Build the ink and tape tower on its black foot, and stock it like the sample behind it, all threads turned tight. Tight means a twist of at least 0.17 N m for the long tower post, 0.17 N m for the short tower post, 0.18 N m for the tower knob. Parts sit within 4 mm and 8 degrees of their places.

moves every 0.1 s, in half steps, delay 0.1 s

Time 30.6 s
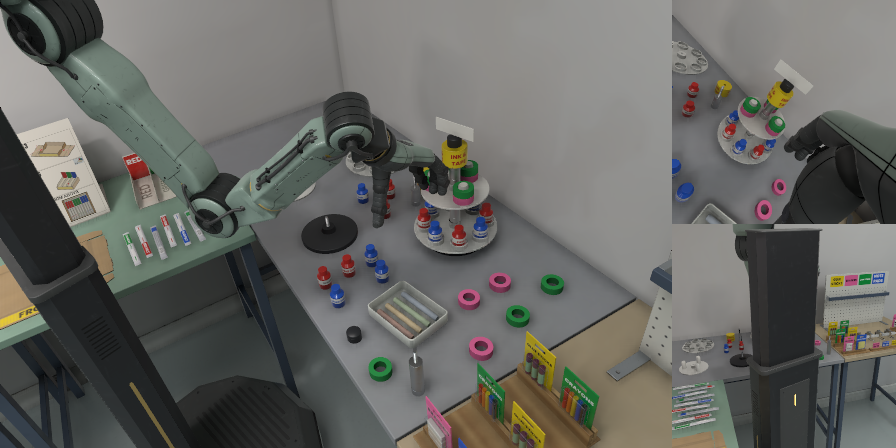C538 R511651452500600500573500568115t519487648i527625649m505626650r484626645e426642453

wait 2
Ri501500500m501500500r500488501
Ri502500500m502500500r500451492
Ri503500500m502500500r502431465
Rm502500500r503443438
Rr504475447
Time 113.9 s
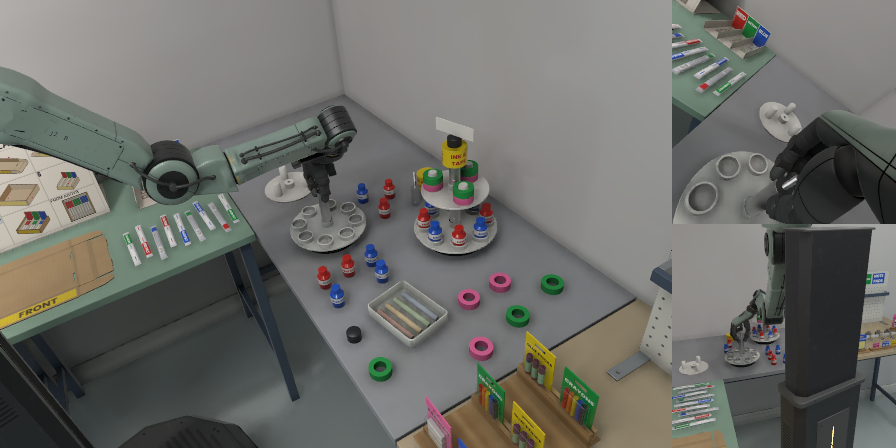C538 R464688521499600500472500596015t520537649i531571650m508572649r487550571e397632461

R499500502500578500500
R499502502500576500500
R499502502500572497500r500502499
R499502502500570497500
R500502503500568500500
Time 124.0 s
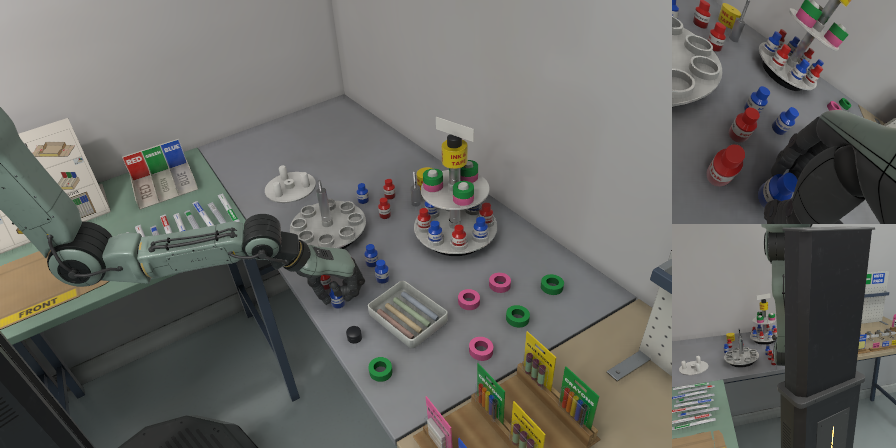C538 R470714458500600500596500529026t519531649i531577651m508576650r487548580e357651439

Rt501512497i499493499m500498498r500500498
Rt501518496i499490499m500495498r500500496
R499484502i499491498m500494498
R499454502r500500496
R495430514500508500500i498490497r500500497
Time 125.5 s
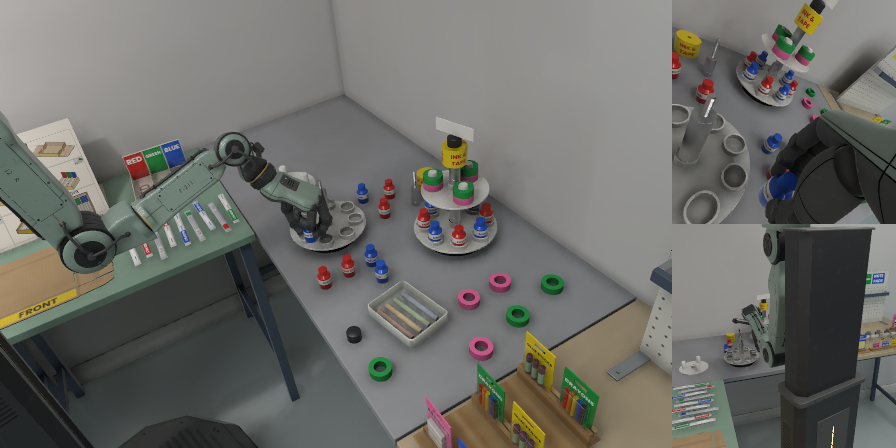C538 R455693497501600500596499473023t519534648i531576650m508574649r487551568e357650452

R478540558502528501500
R487536535500520500500
R493518513
hold
R498498499502500501500
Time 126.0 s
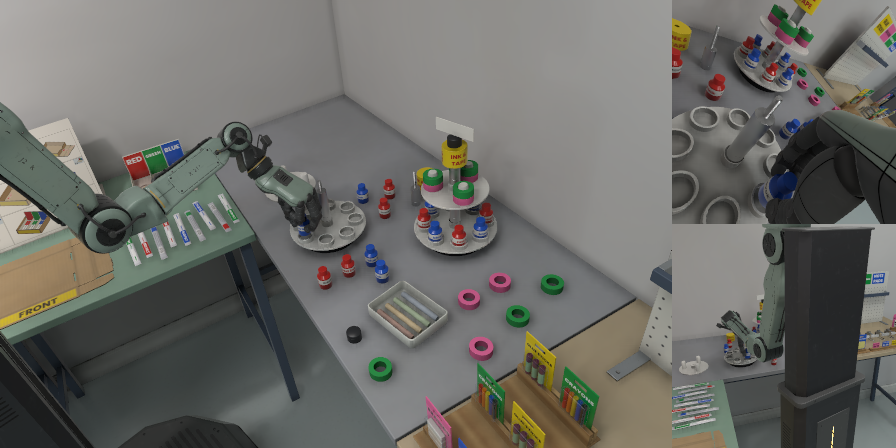C538 R451701509500600499590499456023t519534648i531576650m508574649r487551568e360648458

R500498500
hold
hold
hold
R500504500t504520494i498487496r500501500
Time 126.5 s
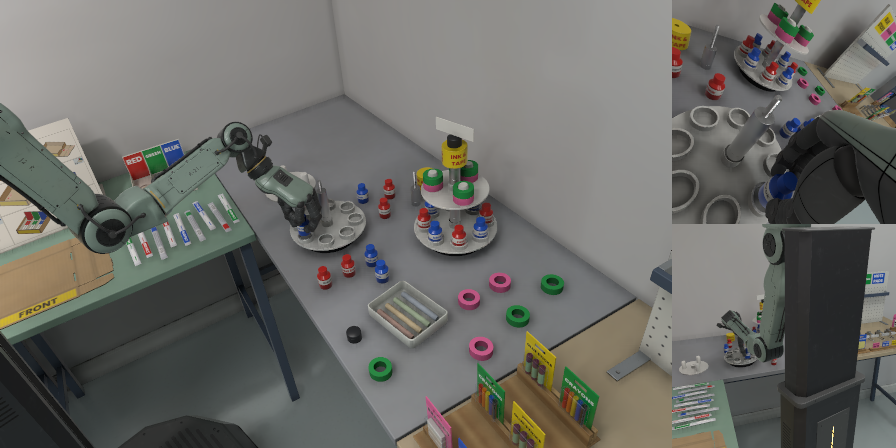C538 R451701509500600500590500456023t519534648i531576650m508574649r487551568e360648458

R500508503
R500508503
R500508500
R500510500
R500510500
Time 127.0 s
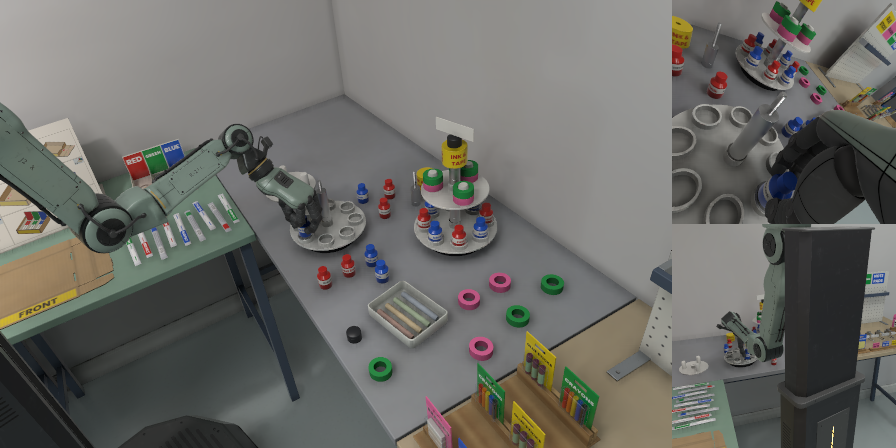C538 R451702509500600500590500456022t519534648i531576650m508574649r487552568e361648458

R500508500
R500508500
R500508500
R500508500
hold
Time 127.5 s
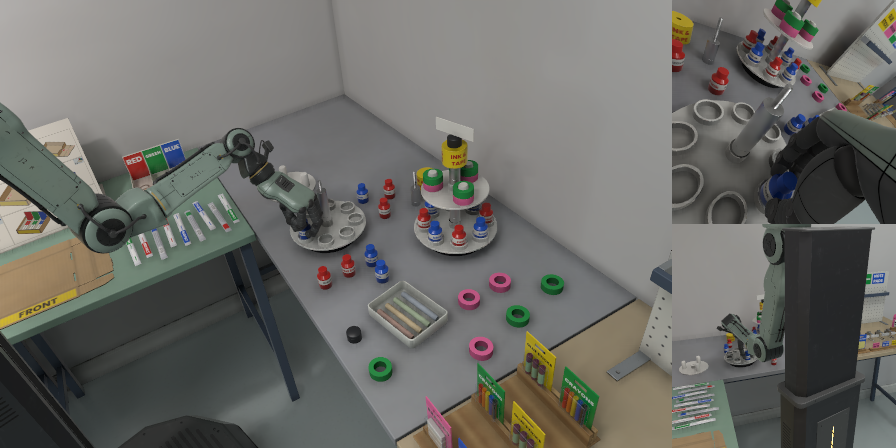C538 R451705509500600500590500456022t519534648i531576650m508574649r487552568e361648458

hold
Rt502515496i498489497m500495498
Rt501505499i499496499m500498499
Rt500499500i500501500m500501500
hold
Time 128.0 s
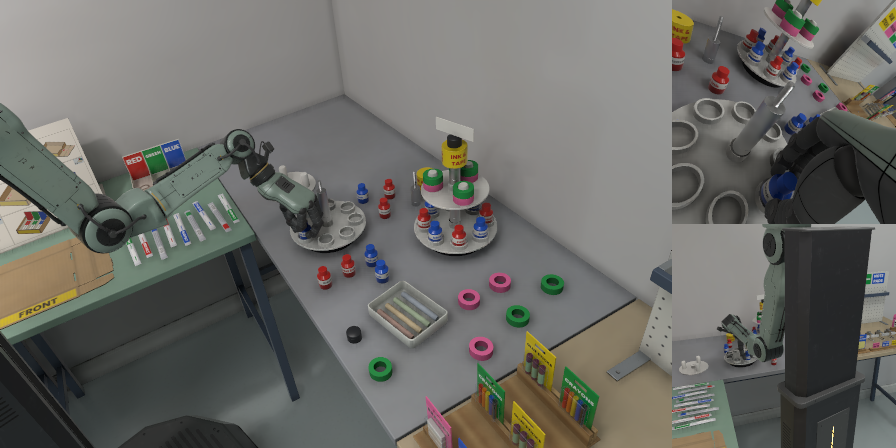C538 R451705509500600500590500456024t519532649i531576650m508574649r487552568e361648458

Ri500501500m500501500
Rt500499500i500501500m500501500
Rt500497500i500503500m500503500
R500494500t500494500i500508500m500509500r500499503
R500468500t501492500i499510500m500511500r500499506
R502442494t501495500i499506499r500499506
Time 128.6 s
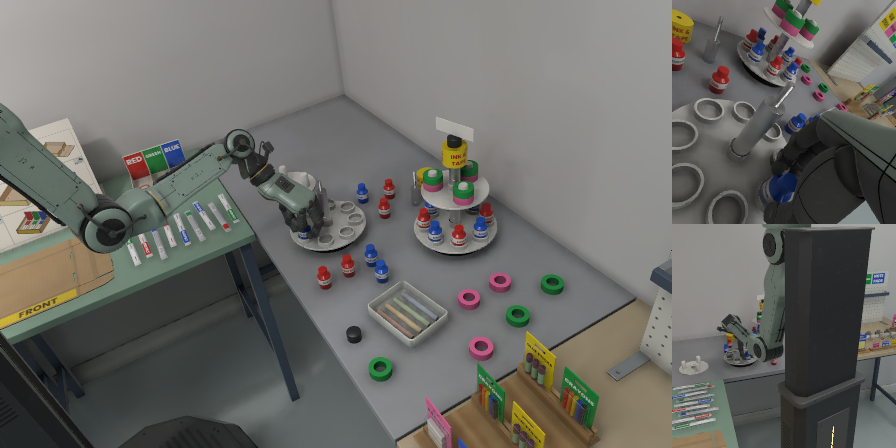C538 R451705509500600500590500456033t519528649i532581650m508580649r487551568e361648458

R511436464500496500500t500499500r500499506
R522448432500492500500r500498505
R530474411500490500500r500498505
R534496401500490500500
R534516401500490500500
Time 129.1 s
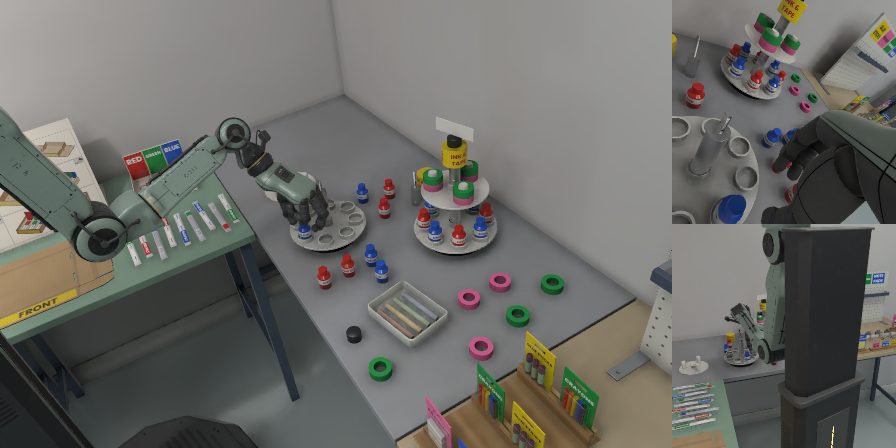C538 R455692496500600500592500461044t519524649i531587649m508588649r487549578e359649452

R531528409500488500500
R523544430498490499500
R514552453498492499500
R505534479
R502512494
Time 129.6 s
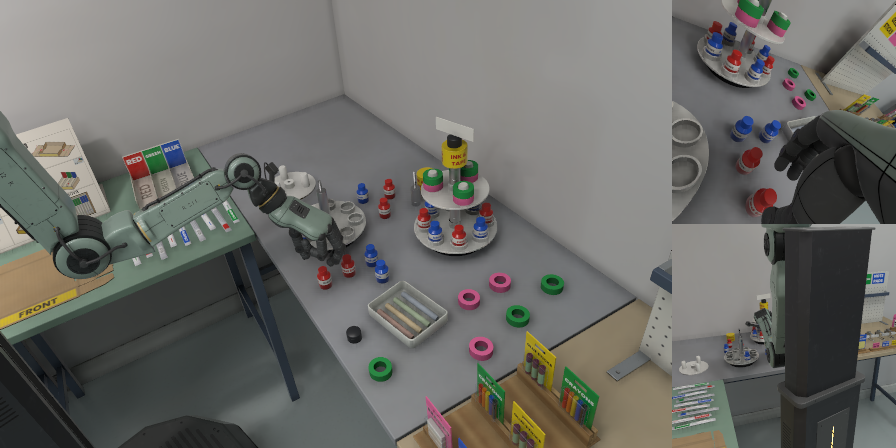C538 R462700475499600500595501470044t519525649i531587649m508588649r487548580e354651444

R500502500
hold
R499504502
R500520500
R500536500
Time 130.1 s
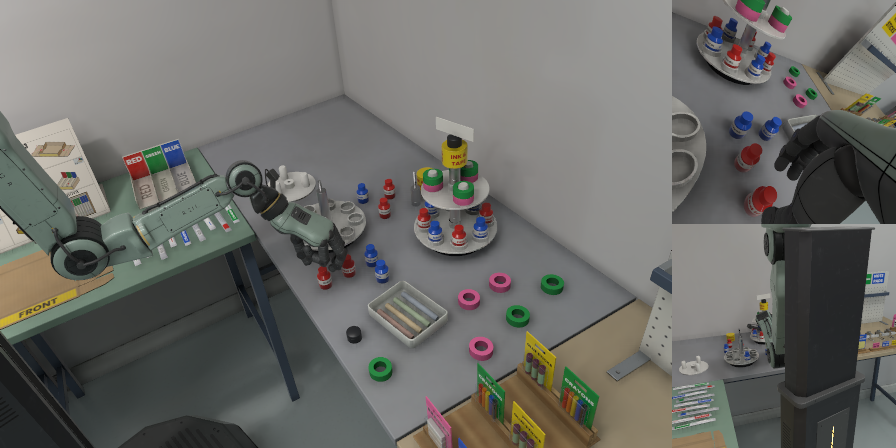C538 R462703474500600500595500470044t519525649i531587649m508588649r487548580e354651444

R500542500
R500540500
R500534500
R500526500
R500514500
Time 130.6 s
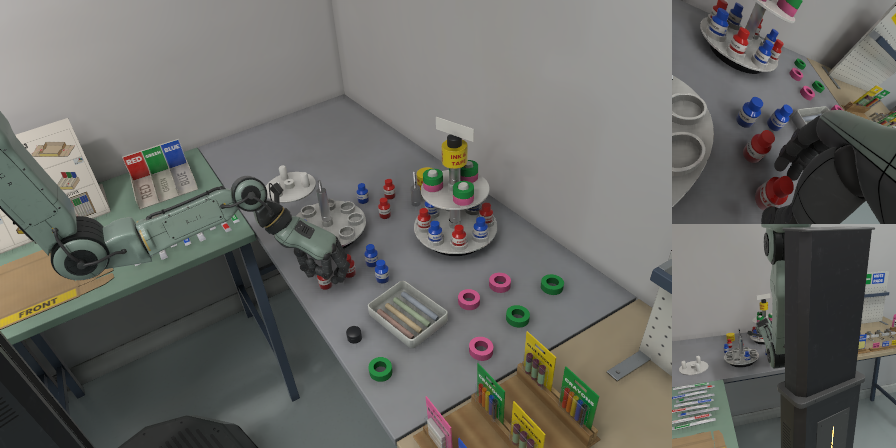C538 R462713474500600500595500470044t519525649i531587649m508588649r487548580e354651444

hold
hold
hold
Rt500504500i500498500m501497500
Rt500505500i500496500m501496500
Rt500505500m500496500
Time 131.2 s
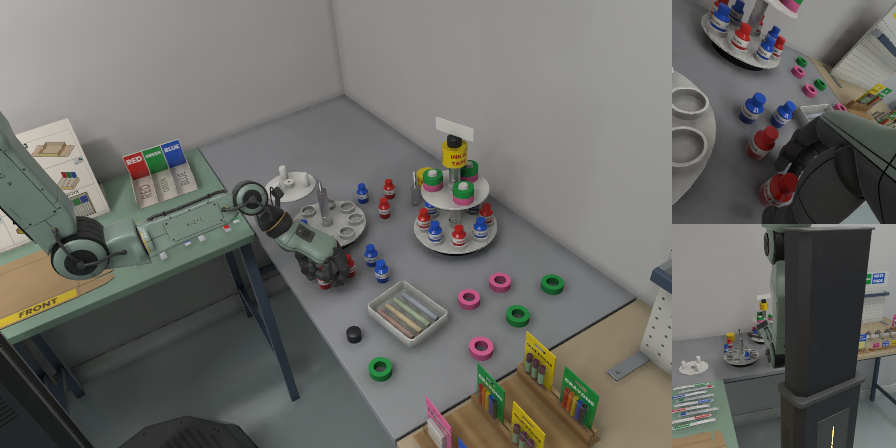C538 R462714474500600500595500470039t519528649i531585649m508585649r487548580e354651444

Rt500504500i500497500m500496500
Rt500504500i500497500m500496500
Rt500504500i500497500m500496500
Rt500504500i500497500m500496500
Rt500504500i500497500m500496500
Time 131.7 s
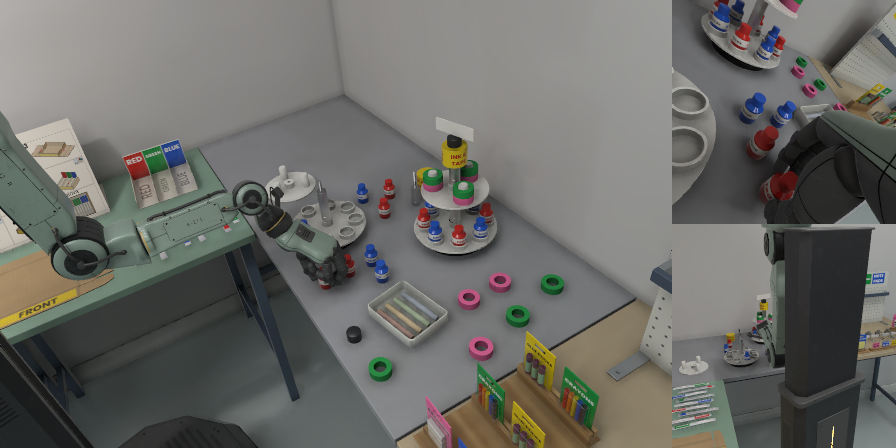C538 R462714474500600500595500470028t520533649i531581650m508579650r487548580e354651444

Rt500499500i500496500m500499500
Rt500503499i500499500m500499500
Rt501512497i499497499m500496498r500501498
Rt502520494i499494498m499492497r500500496
R498482503t502520494i499492498m499491497
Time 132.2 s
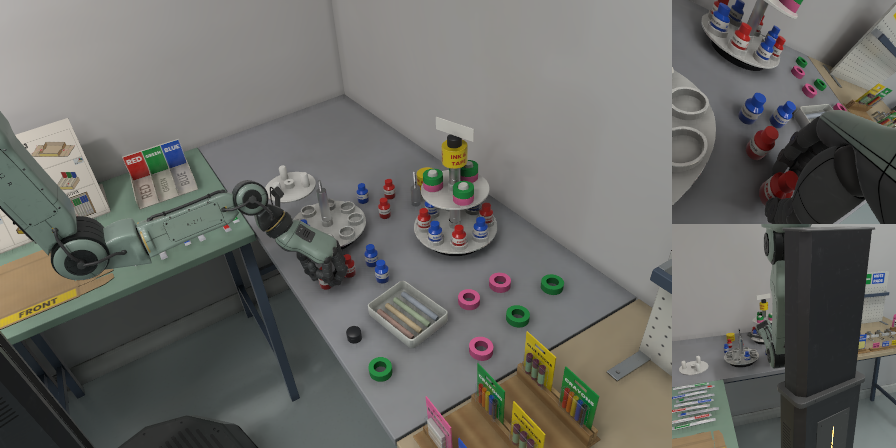C538 R462714474500600500595500470025t520535648i530580650m508578650r487549578e354651444

R496452509i499491498m499490497r500500497
R493428524500494500500t501518495r500500497
R487414542500480500500r500500497
R480410555500472500500r500500497
R477412563500470500500r500501497
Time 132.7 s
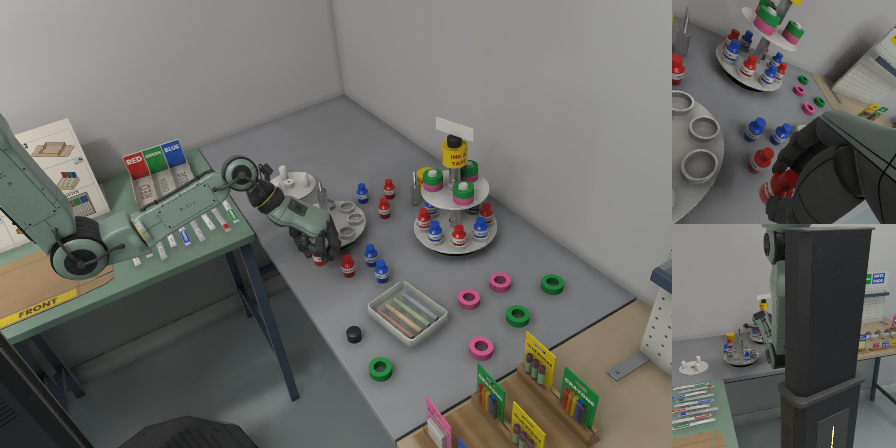C538 R460698481501600500598499479023t520536648i531580650m507577650r487548573e353651444

R478416565502470501500
R478418568502468501500i499490497r500501497
R476420571500468503500
R475424576499470502500
R472442583500468500500r500502499
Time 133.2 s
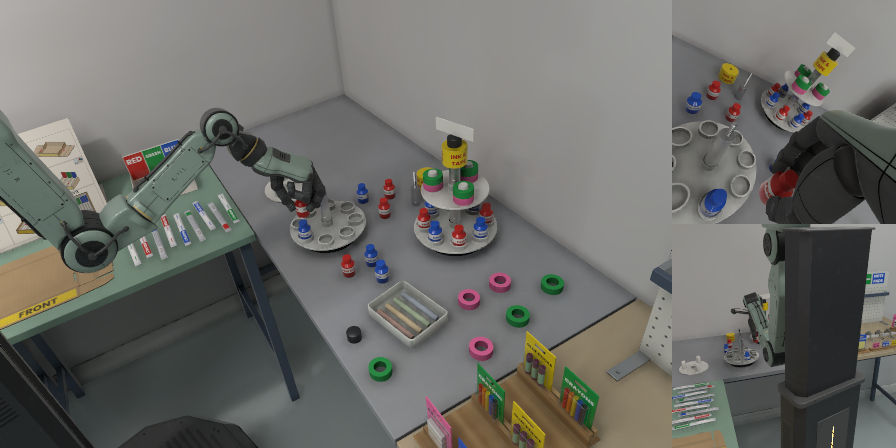C538 R453673501501600499599500511023t519536648i531579650m507577650r487550569e357650450

R469468591502468501500
R469508584502470501500
R476556564502470501500
R485592541502468501500
R492606521502470501500
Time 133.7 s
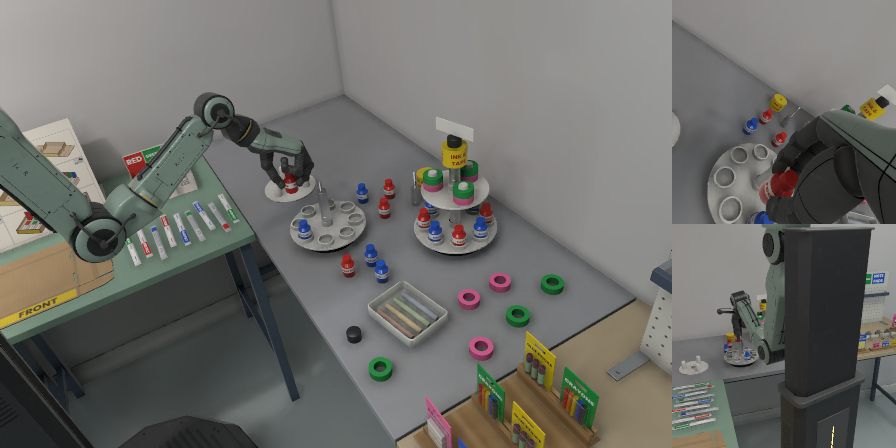C538 R446680521500600499592500540023t519536648i531579650m507577650r487552568e357649452

R496602509503472500500
R498594503503474500500
R500568500503482500500
R501532498
hold
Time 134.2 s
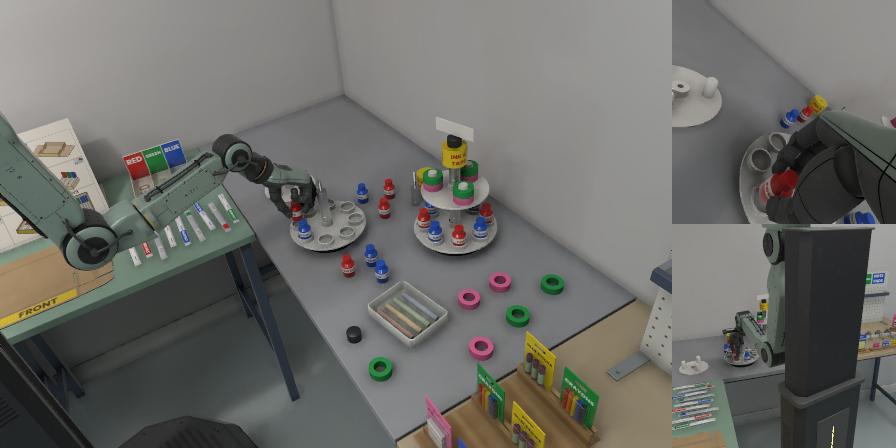C538 R446700522500600500583500556023t519536648i531579650m507577650r487552568e355650449

R498500499500500500500
hold
hold
R501502498
R500506497
R498508496
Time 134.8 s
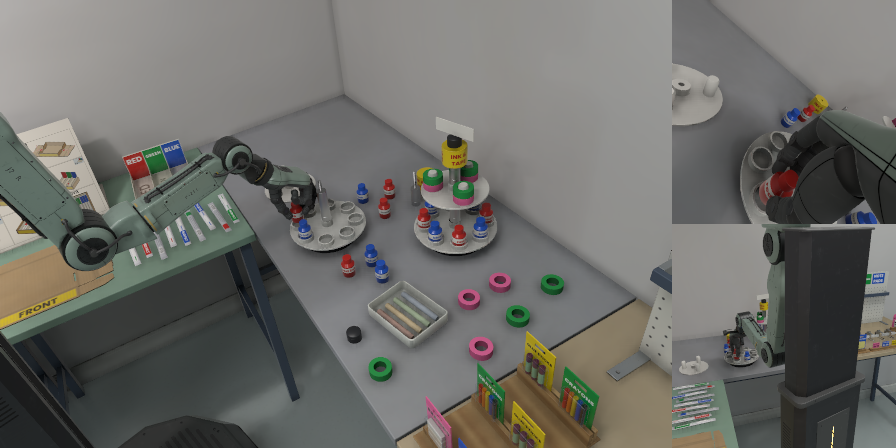C538 R446701522500600500583500556023t519536648i531579650m507577650r487552568e355650449

R498508499
R500508500
R500510500
R500510500
R500510500
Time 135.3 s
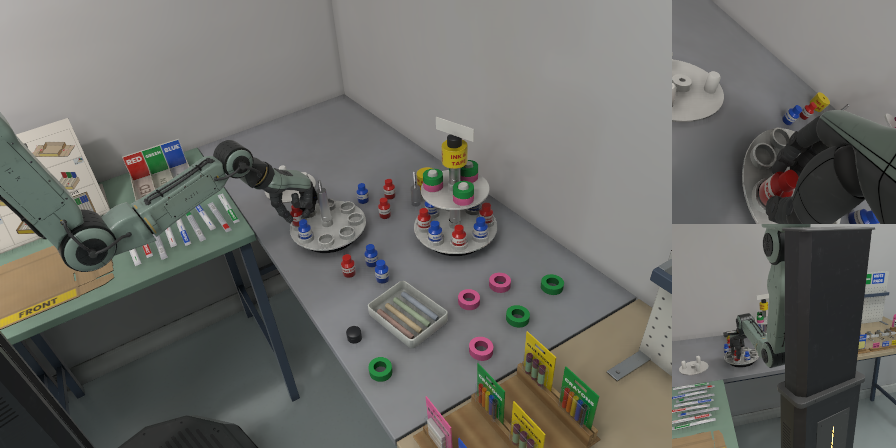C538 R445703522500600500583500556023t519536648i531579650m507577650r487552568e355650449

R500508500
R500508500
R500506500
hold
hold
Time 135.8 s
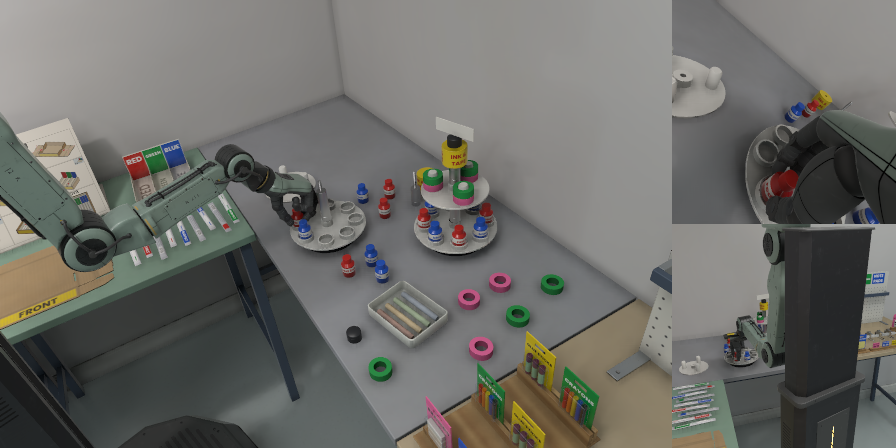C538 R445706522500600500583500556023t519536648i531579650m507577650r487552568e355650449

Rt501513496i498493498m501493497
R500500500500502500500t500504499i499497499m500498499
Rt500499500i500501500m499500500
R500500500500498500500m499501500
R500500500500498500500i500501500m500501500
Rt500500499i500501500m500501500
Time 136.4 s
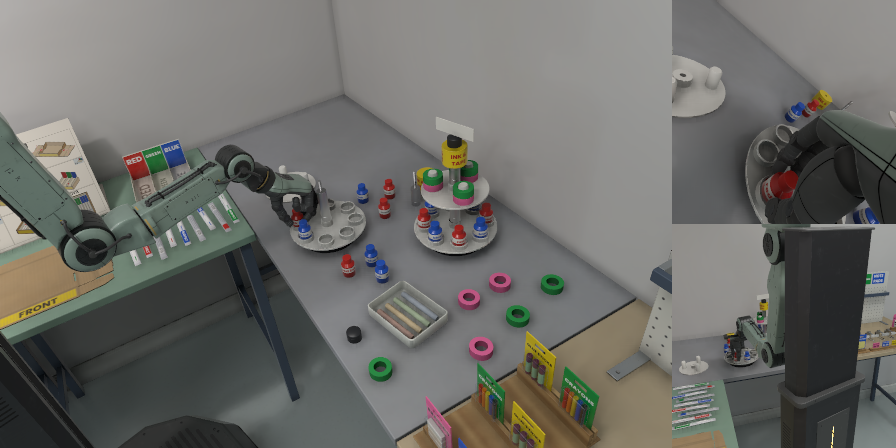C538 R445706522500600500583500556026t519534648i531581650m507578650r487552568e355650449

R500498500t500497500i500503500m500503500
R500492500t500492500i500507500m501508500r500499503
R500470500t500491500i500508500m501509500r500497507
R500444500500502500500t500494500i500504500m501506500r500497508
R501422498500510500500r500499507
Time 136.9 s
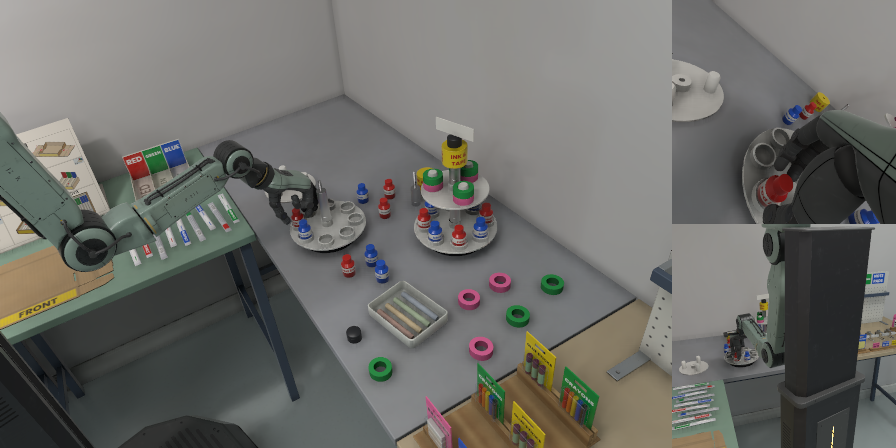C538 R445701522500600500583500556043t519526648i531588650m508587650r487549573e355650449

R505412493500520500500i500499500r500500505
R510410485500528500500
R518416478499532502500
R532436462499534502500
R546460447499536502500
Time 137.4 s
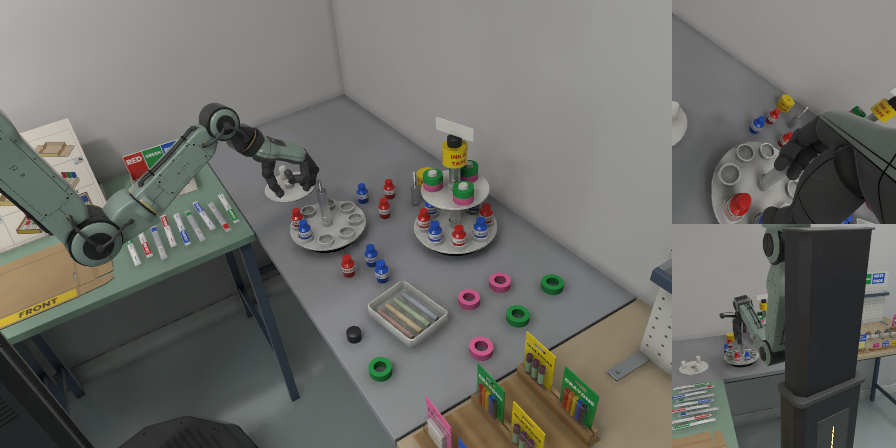C538 R448678518500600501593499536044t519525648i531588650m508588650r487549579e357650452

R551492436497534500500
R552520434498534499500
R551540436498534499500
R549548439498534499500
R546552442500534500500
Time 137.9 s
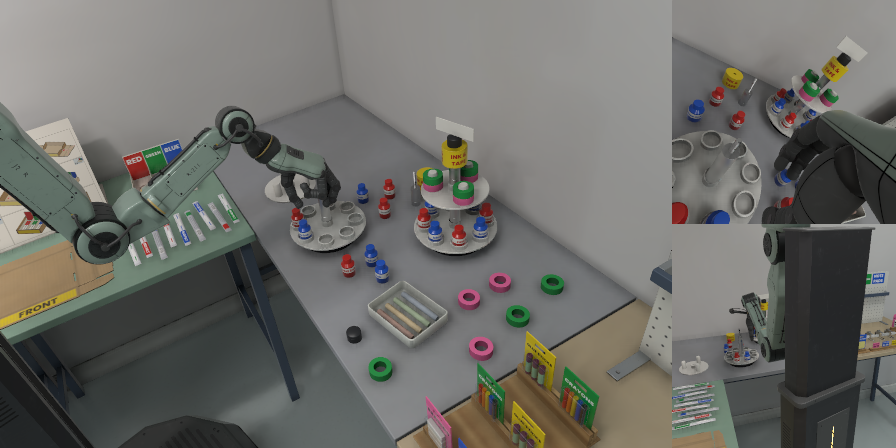C538 R462681501500600500600500504044t519525648i531588650m508588650r487549579e362649452

R544556445500534500500
R544558445498534499500
R542560449498534499500
R534558456498532499500
R528550464500526497500
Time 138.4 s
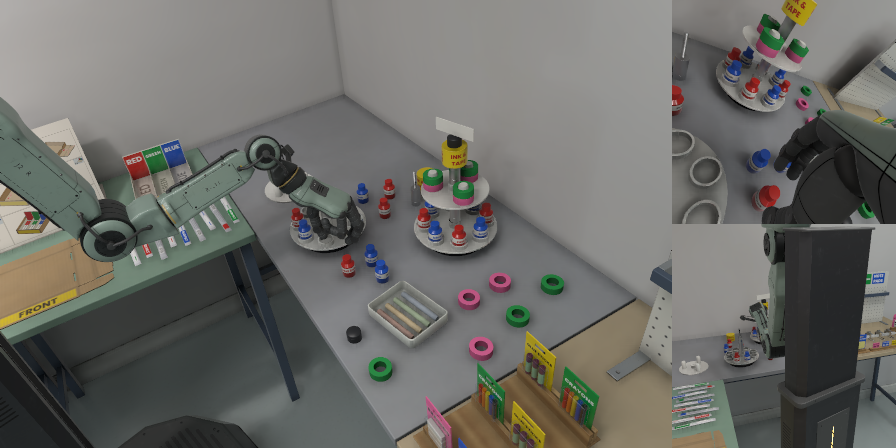C538 R474698485499600500595501470044t519525648i531588650m508588650r487549579e368647452

R517530480500516497500
R505510493
hold
hold
R500520500
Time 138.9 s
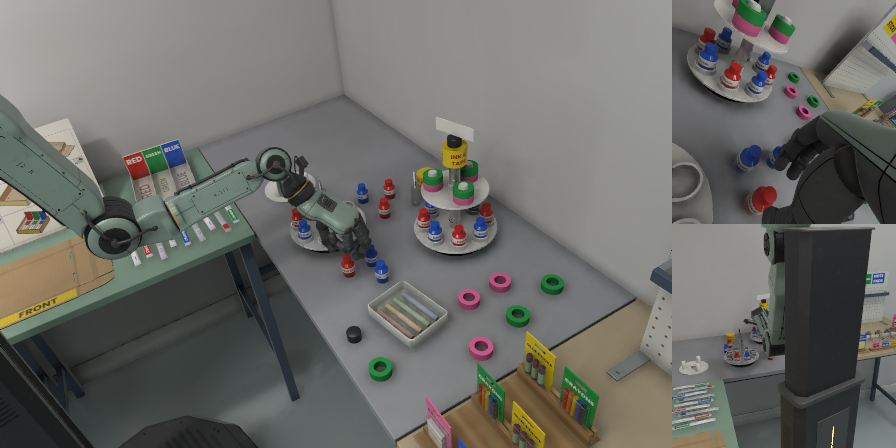C538 R476702482500600500593500463044t519525648i531588650m508588650r487549579e369647452

R500540500
R500546500
R500540500
R500532500
R500524500
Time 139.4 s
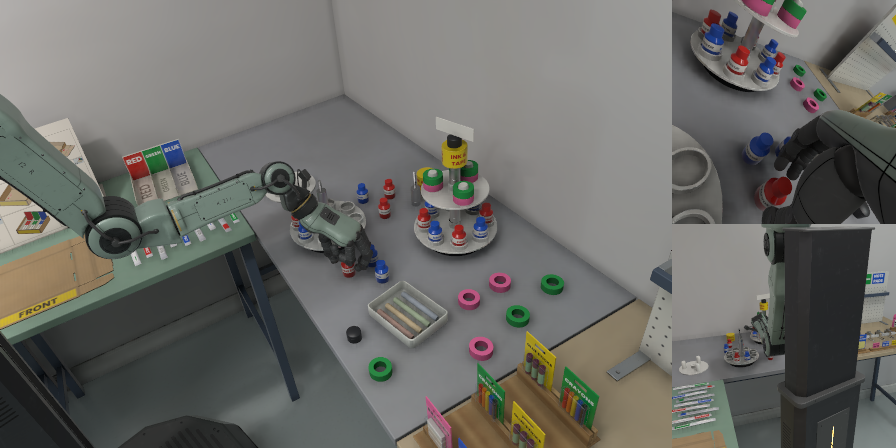C538 R476712482500600500593500463044t519525648i531588650m508588650r487549579e369647452

R500514500
hold
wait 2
Rt500502500i500497500m500496500
Rt500504500i500496500m500495500
Ri500496500m500495500
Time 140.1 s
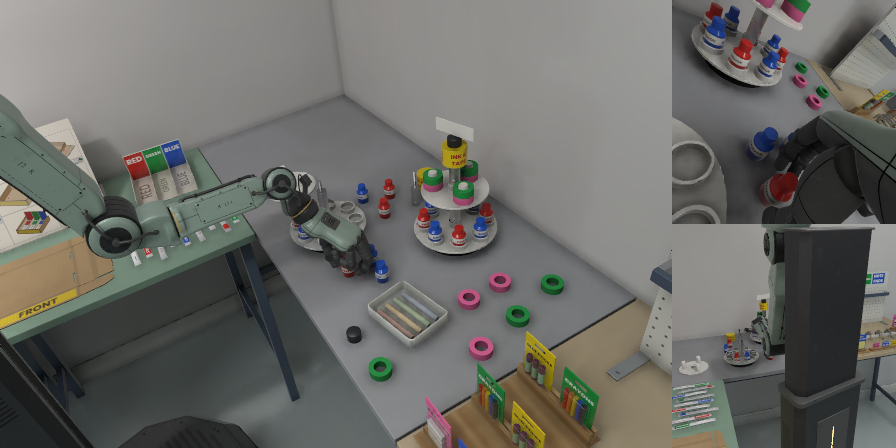C538 R476714482500600500593500463043t519525648i531587650m508587650r487549579e370647452

Rt500503500i500496500m500495500
Rt500503500i500496500m500495500
Ri500496500m500495500
Rt500503500i500496500m500495500
Rt500503500i500496500m500495500
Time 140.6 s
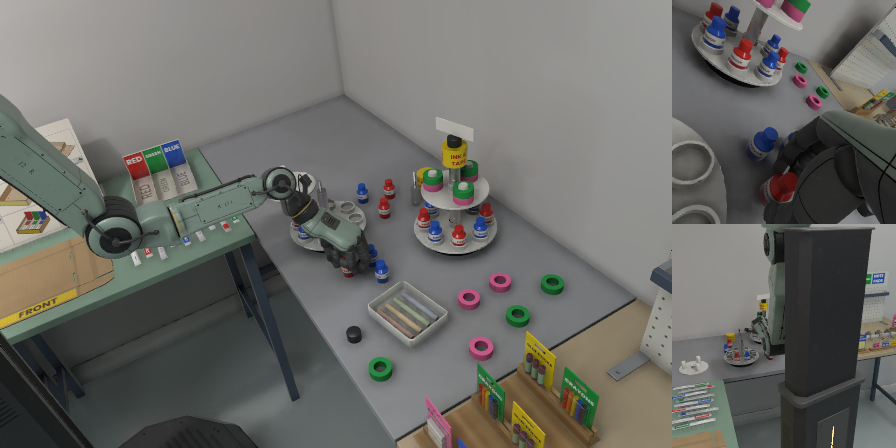C538 R476714482500600500593500463029t519531648i531580650m508578650r487549579e370647452

Rt500503500i500496500m500495500
Rt500498500i500498500m500500499
Rt501507498i499498499m500497498r500500499
Rt501516496i499495498m500493497r500500496
Rt502521495i498492498m499491497
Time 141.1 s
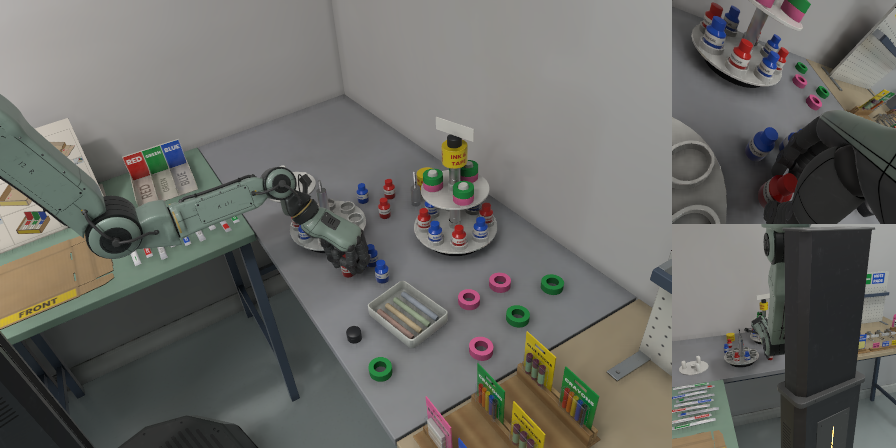C538 R476714482500600500593500463026t520532648i531577650m508575649r487549579e370647452

Rr500500496
R500484500i499491497m499490496r500500497
R500456500t501518495i499490497m500490496r500500497
R499440504500492500500r500501497
R494440508499480502500
